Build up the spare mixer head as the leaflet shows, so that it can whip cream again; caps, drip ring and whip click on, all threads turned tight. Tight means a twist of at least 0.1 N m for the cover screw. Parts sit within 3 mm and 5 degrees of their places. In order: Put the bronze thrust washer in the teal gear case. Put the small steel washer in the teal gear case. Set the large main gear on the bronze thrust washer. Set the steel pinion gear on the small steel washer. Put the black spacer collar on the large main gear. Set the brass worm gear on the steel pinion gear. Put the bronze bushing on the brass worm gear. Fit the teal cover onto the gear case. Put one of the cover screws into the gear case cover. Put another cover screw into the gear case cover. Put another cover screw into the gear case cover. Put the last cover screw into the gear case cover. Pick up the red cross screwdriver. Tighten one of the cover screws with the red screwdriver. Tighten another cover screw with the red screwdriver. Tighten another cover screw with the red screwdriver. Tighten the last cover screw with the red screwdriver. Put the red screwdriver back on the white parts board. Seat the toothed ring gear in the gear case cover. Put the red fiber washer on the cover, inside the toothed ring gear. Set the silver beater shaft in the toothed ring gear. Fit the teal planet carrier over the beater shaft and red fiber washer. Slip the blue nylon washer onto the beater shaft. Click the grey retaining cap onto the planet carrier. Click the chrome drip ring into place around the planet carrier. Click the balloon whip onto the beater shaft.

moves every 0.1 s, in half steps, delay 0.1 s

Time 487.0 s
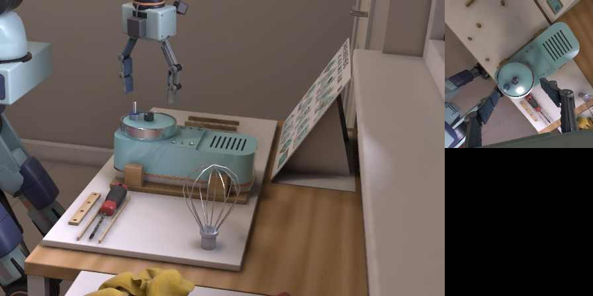C521 R468608612504600506586500448105e408482639

R503490467512514491460
R503504440521522483460
R503524421528530477460
R504538411529534473460
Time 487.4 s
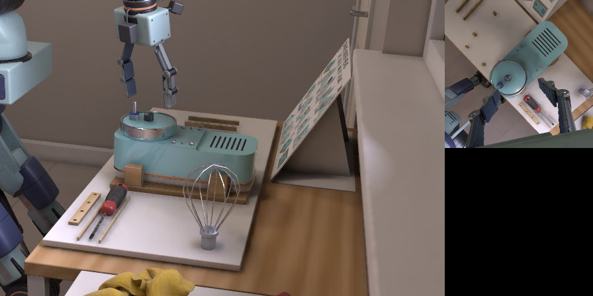C521 R469608603514598516578499438091e408482635

R504546409526536471463
R503550413524536470500
R504550411523536466500
R504548411519536465500
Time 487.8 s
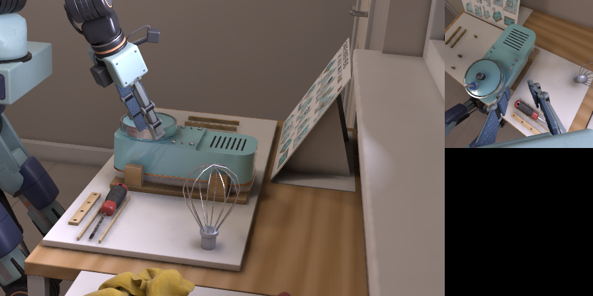C521 R470618583540587529559500419048e415490616

R503548411517534465500
R503548415515534466500
R503548415512534464500
R503546415510534463500
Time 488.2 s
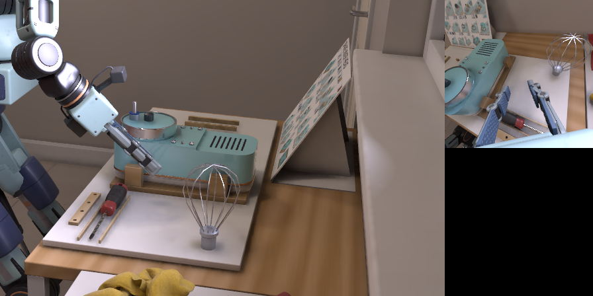C521 R471629564567570526537500407048e415504592

R504544417508534463500
R507544421506534464500e470592423
R512546426504532464500
R534546443502526473500
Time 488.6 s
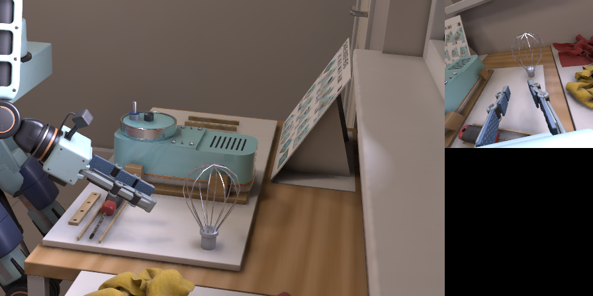C521 R473638546587547511513499401048e408522572

R553542463502516483500
R557530487501508494500
R545520500
R528510504
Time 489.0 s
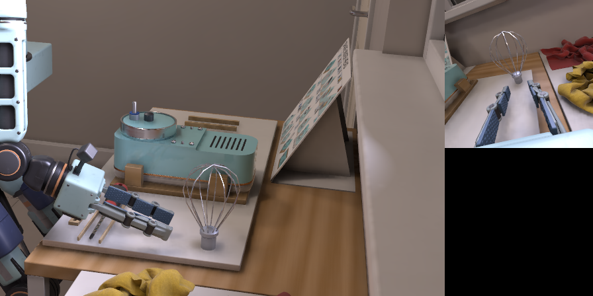C521 R482646538593537503503500400048e408538565

R511504502500500500500
hold
R500498502
hold
hold
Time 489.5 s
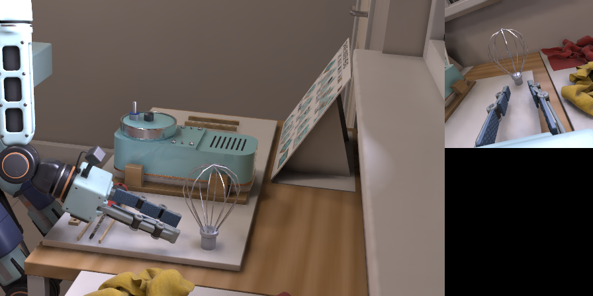C521 R485647539593537502503500400048e410539565

R519506502500500500492
R535510502
R546514502
R546514502
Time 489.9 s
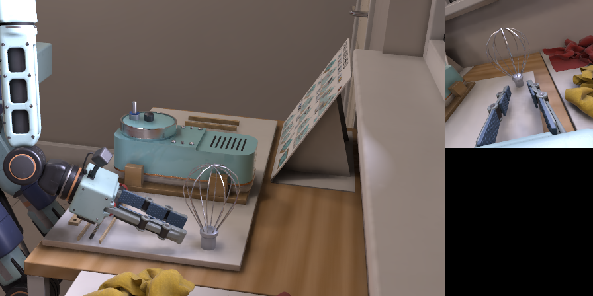C521 R489648539593537503503500400040e411541565

R540512503
R531508501
R527508500
R523508501
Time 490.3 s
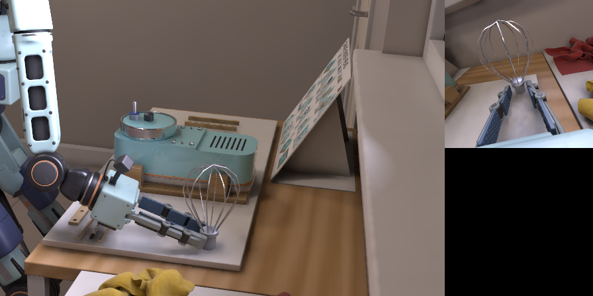C521 R497650540593537503503500400040e416544566

R513506501
hold
hold
hold
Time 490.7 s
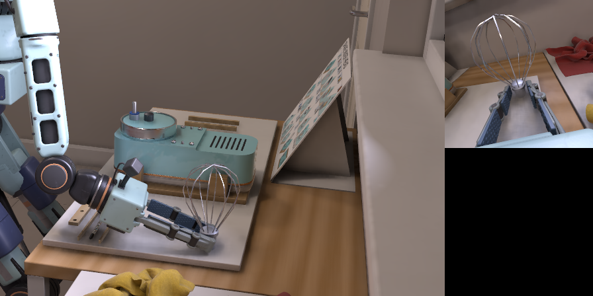C521 R501652540593537503503500400040e417546566

R500502500
R500504500
R500508500
R500510500
hold
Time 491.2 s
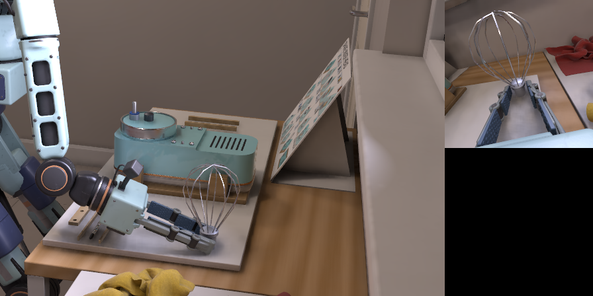C521 R501653540593537503503500400040e417546566

R500500500
hold
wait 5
R500500500500500500460
hold
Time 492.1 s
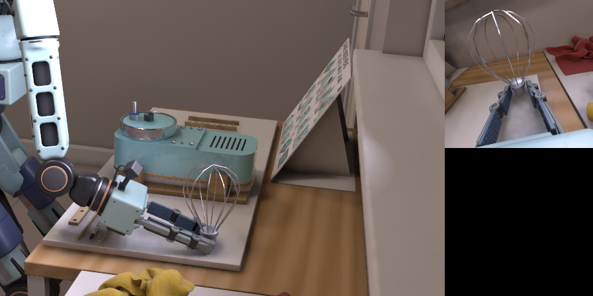C521 R501653540593537502503500400040e417547566

hold
hold
hold
hold
